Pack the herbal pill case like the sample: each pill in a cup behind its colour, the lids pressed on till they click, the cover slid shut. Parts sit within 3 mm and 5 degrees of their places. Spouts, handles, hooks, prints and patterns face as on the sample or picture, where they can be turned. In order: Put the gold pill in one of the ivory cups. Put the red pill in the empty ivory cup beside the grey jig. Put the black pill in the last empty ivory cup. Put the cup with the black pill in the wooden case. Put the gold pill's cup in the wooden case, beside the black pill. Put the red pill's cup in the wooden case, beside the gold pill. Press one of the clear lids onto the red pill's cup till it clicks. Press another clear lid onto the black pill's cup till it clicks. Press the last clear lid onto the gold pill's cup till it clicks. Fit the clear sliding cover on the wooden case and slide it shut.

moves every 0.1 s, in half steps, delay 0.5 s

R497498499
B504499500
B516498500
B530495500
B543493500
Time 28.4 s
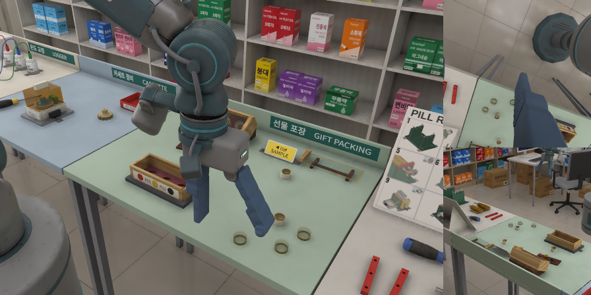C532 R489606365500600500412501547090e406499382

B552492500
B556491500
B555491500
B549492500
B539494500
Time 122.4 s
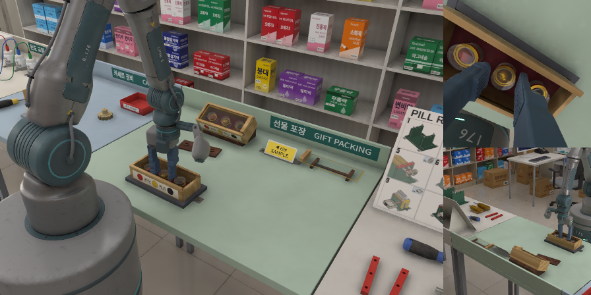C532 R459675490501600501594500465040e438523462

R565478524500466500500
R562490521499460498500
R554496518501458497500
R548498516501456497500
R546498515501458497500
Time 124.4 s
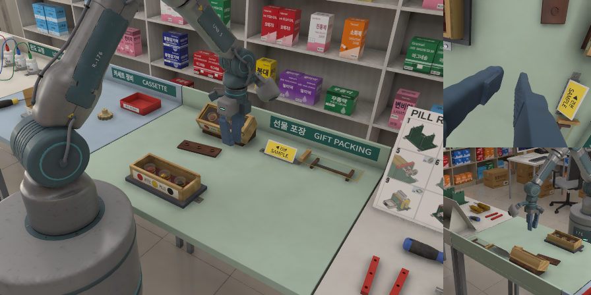C532 R507655508502600503564496577022e451528459

R541496515500458496500
R542496516500458496500
R540498517501458497500
R541498515501460497500
R541498515500460496500
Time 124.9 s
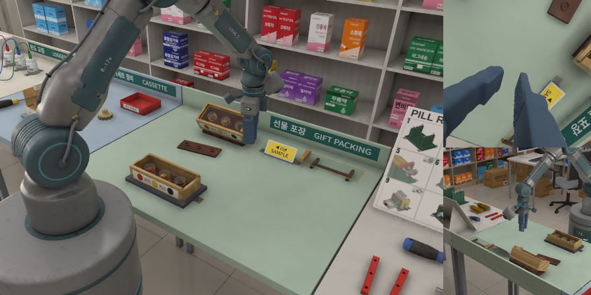C532 R520655513502600504525496597022e458533462

R541496515500458496500
R541498515501458497500
R541498515501458497500
R540498515500458496500
R540496515500458496500
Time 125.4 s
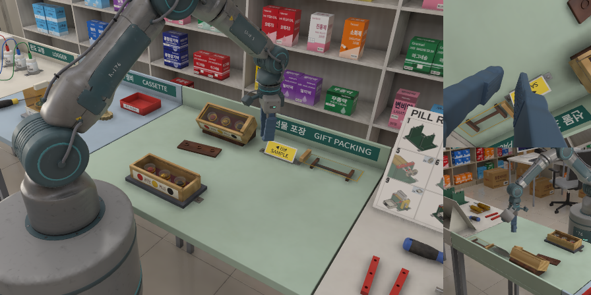C532 R532655517503600505485496599022e465540465

R544498516500458496500
R551500517500458496500
R555504520500460496500
R558514523500466496500
R558528523498474496500
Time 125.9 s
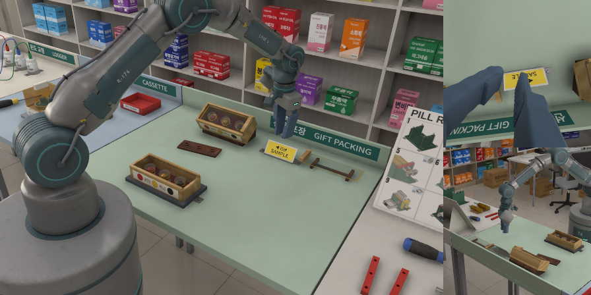C532 R544655522504600506447497585022e472548468

R547546519499486498500
R534558513
R518552507
R506540504501500497500
R501520502
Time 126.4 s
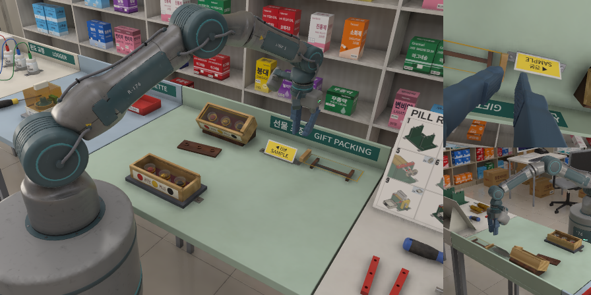C532 R559658527504600507420499560022e480562471

R497504499
hold
hold
hold
hold
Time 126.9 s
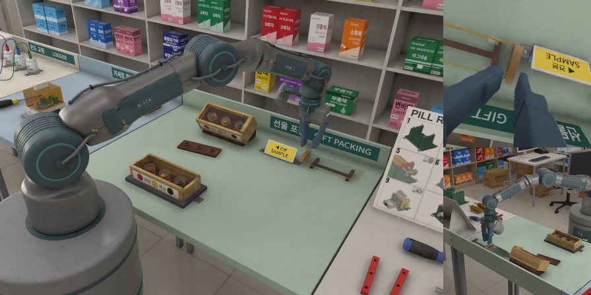C532 R567671531504600507418500557022e487580475

R496496500
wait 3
R497508497
R497522499
R497532499
R497532499502500499500
R497526499
R497520499
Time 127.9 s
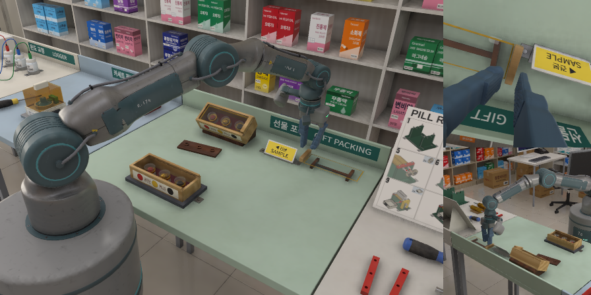C532 R567671531505600507418500557022e487581475

R499512498
R501502497
R500496496
hold
R497496499500500500478
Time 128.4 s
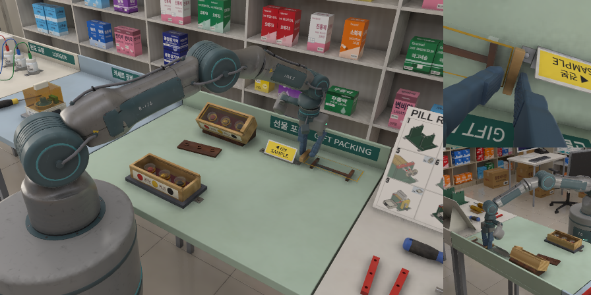C532 R567679531505600508418500557022e488585476

R497496499
hold
hold
hold
hold
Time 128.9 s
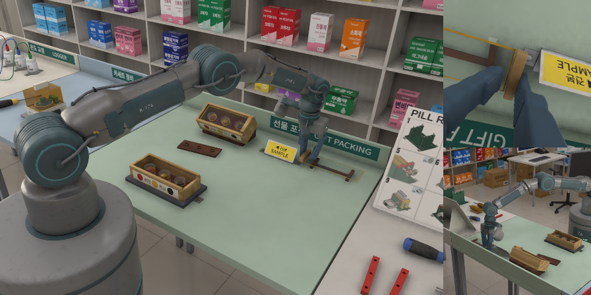C532 R568681531505600508418500557022e489586475

hold
hold
R497476499
R497452497
R490430487500502500500
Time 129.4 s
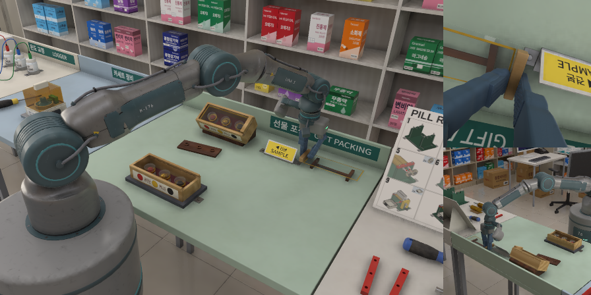C532 R568681531505600508418499557013e489587475

R482422475500508500500
R476432460500520500500
R469454448499532503500
R469476448497540503500
R473488453497542503500
R475494458497542503500
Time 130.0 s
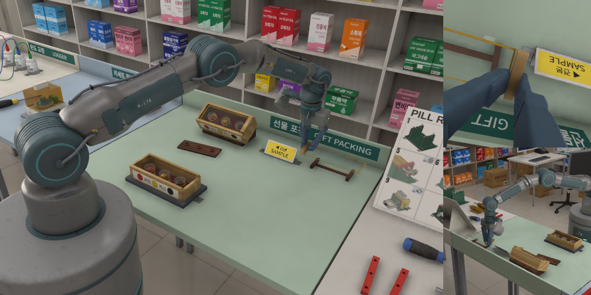C532 R567671529505600508419499558013e488580474

R476494460499544503500
R477496462498544501500
R477496462498544501500
R478496464498542501500
R477496462499542503500
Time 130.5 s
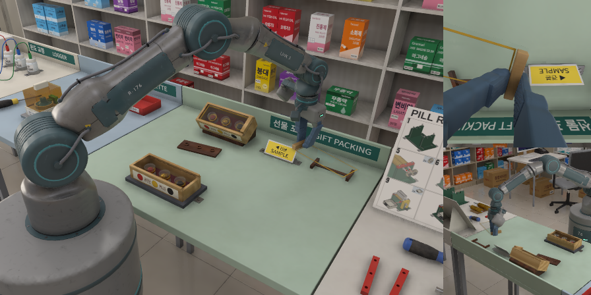C532 R560663516505600506442498582013e482561468

R477496462497544503500
R477496462496544502500
R478496464498542501500
R477496462498542501500
R479496461498544501500
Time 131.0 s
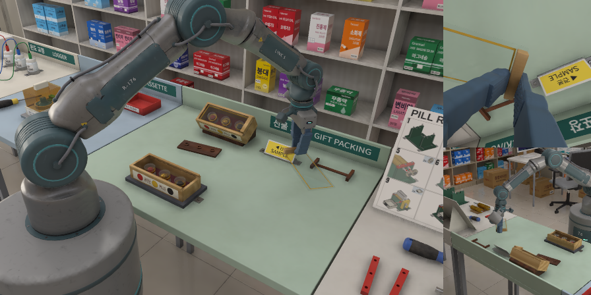C532 R555663506505600503480498598013e479553463

R479496461498544501500
R478496464497542499500
R476496465497542499500
R478496464498542501500
R479496461498544501500
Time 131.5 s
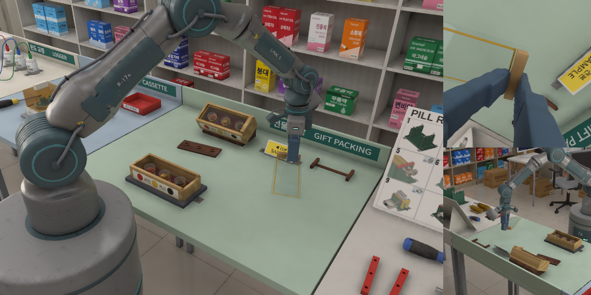C532 R549663496504600500522499598013e476547459

R477496462498544501500
R477496462497542499500
R478496464497542499500
R478496464498544501500
R477496462498544501500
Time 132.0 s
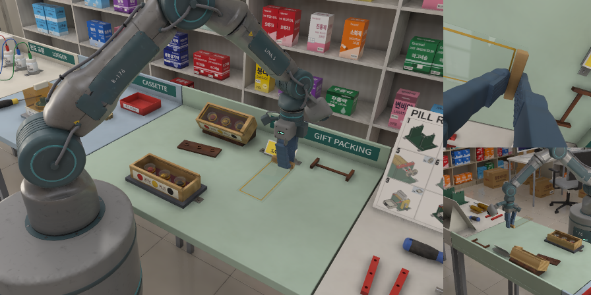C532 R544663486503600498560500580013e474542454

R477498462497542499500
R478496464497542499500
R478496464497544499500
R478496464498544501500
R478496464498542501500
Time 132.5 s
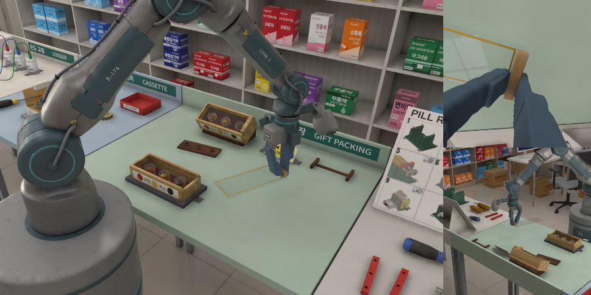C532 R539662476502600495587500549013e471537450

R478498464497542499500
R478498464497544499500
R478496464497544499500
R474496461497542499500
R472500456497542499500
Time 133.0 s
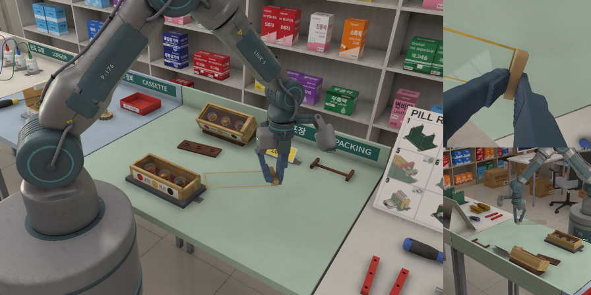C532 R533662466501600494600500509013e468534445

R466506452497540499500
R459518450498532501500
R455530456500522500500
R460536474
R471532493
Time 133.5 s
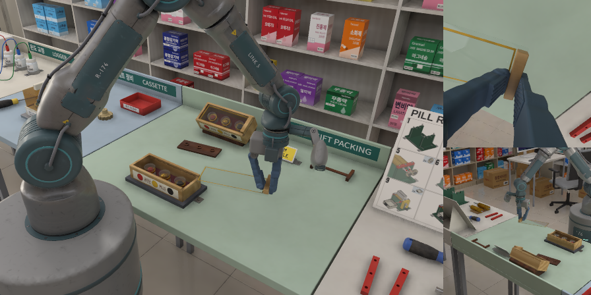C532 R528663456499600492595498468013e466530441

R486518502498500501500
R494506501
R497498499
R497496499502500499500
hold
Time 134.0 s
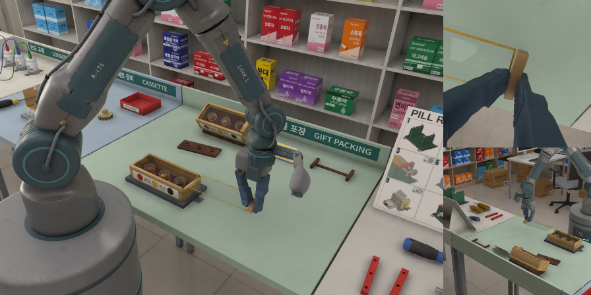C532 R518670445498600492586498449013e465529436

hold
hold
hold
hold
hold
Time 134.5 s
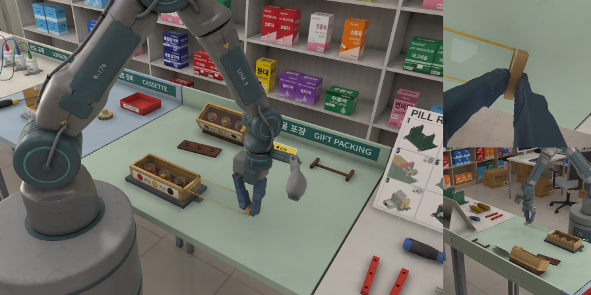C532 R517672446498600492586498449013e466530437

R500498500
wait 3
R494496501
R490498502
R488498503
R491498504
R491498504
R491498504
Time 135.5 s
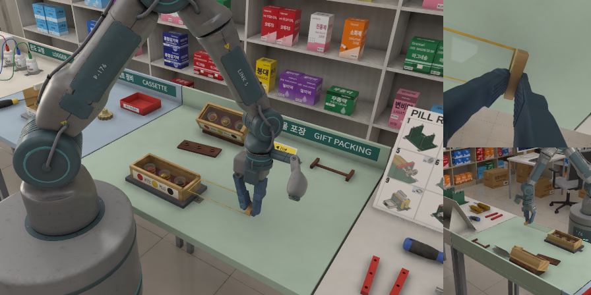C532 R518672446498600492586498449013e467530437

R492500501
R494504501
R496506502
R499502503
R502500504
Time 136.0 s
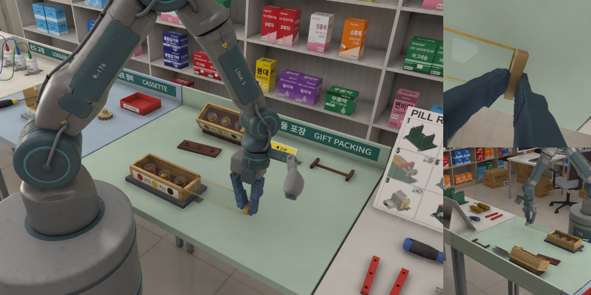C532 R516672447498600492586498449013e466530438

R502498505
R500498504499502498500
R494496501499504498500
R489496496499506498500
R487496495499506498500
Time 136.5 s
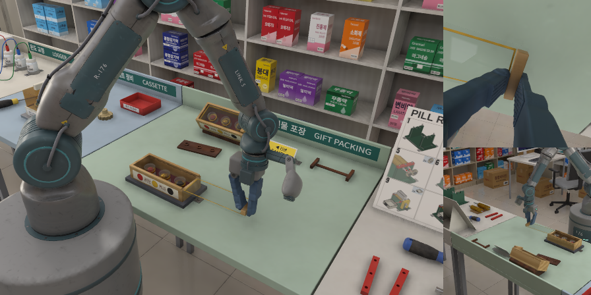C532 R515674448497600492586498449013e467530438

R487496495499506498500
R488496497499506498500
R488498497
R488498499500502500500
hold
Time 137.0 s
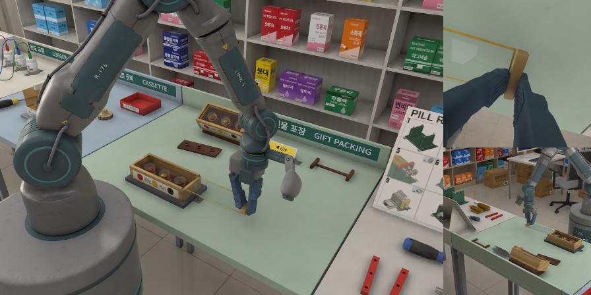C532 R515674448497600492585498447013e466530439

hold
hold
R484496507
R469494518
R456494528
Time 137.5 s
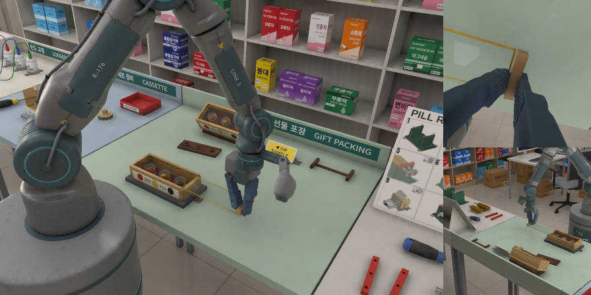C532 R512674447497600492582498443013e465529438

R449494533
R443496538500500500500
R436496543
R432496545
R432496545
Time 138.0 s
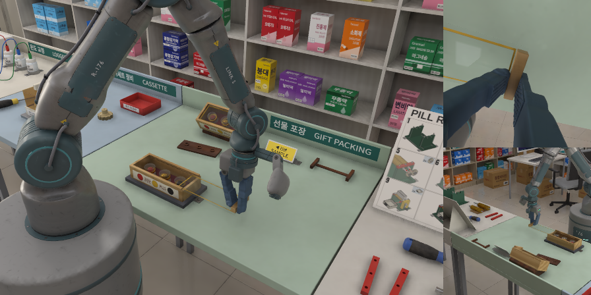C532 R508673450497600492582497443013e463528439

R434498544
R436498543
R443498538
R453496532
R466496522
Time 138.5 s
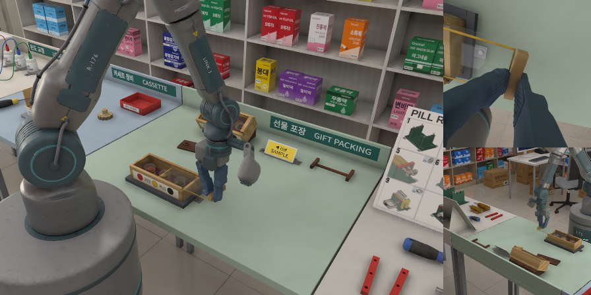C532 R491673461498600491582496443013e455525446

R476498515
R481498511
R484498509
R490498507
hold
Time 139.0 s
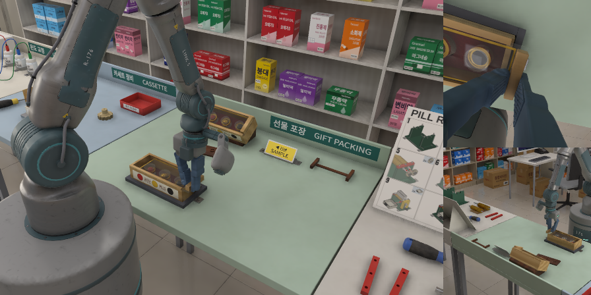C532 R477673471498600491582497443013e447523452

hold
R497498499500500500500
hold
hold
hold
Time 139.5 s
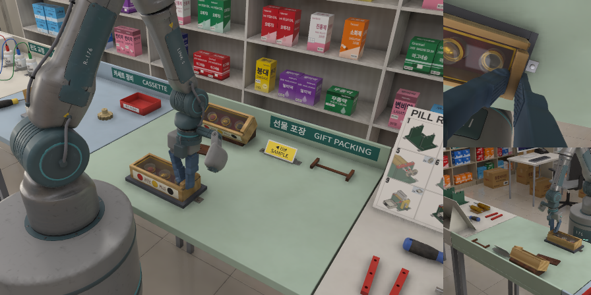C532 R473673474498600491582497443013e445522454

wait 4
R497498499500500500510
R497498499500500500509
hold
hold
R497496499
R499490498
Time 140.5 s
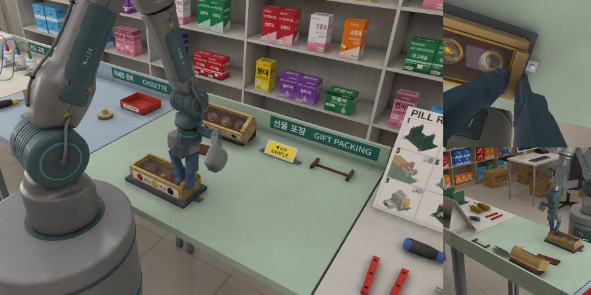C532 R473673474498600491582497443013e445522454

R503478497
R504460498
R502446499
R504434498
R507426497
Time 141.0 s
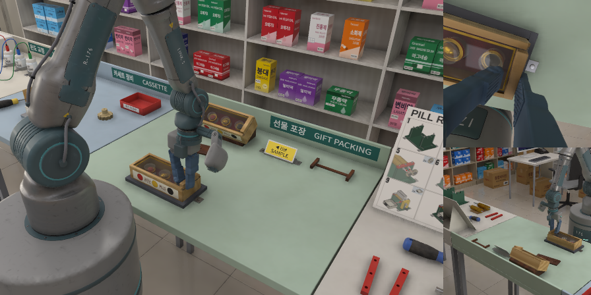C532 R473673474498600491582497443022e445522454

R508422494
R510424493
R508440494
R505462496500500500500
R501482497
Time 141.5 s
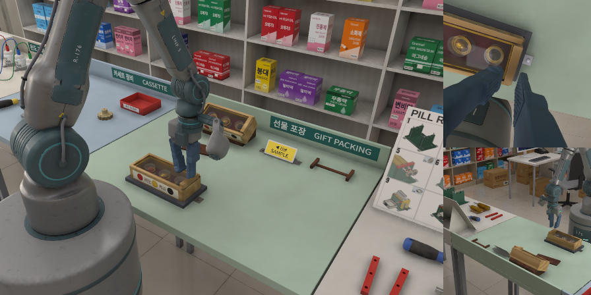C532 R474661474498600491582497443022e437517447

hold
hold
hold
hold
hold
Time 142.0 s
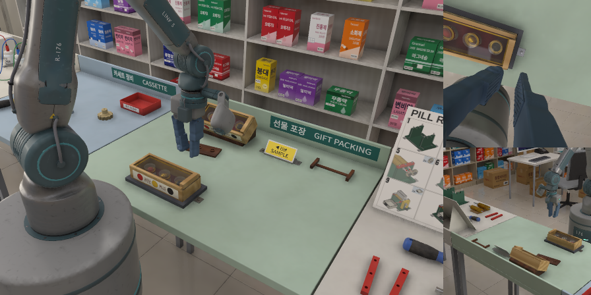C532 R477645472498600492582497443022e427512437

hold
hold
hold
hold
hold
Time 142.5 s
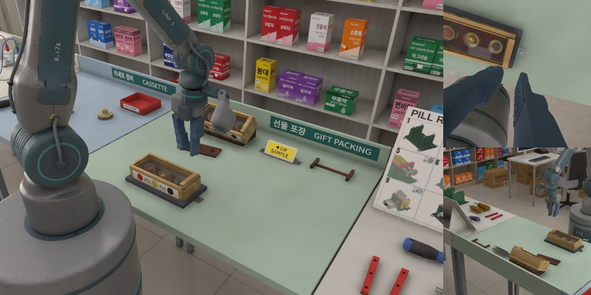C532 R477644472498600491582497443022e426512437

hold
hold
hold
hold
hold
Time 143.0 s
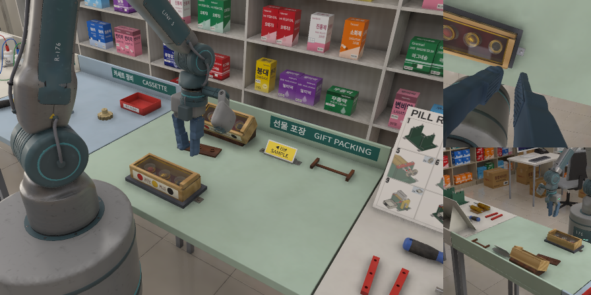C532 R477644472498600491582497443022e426512437

done
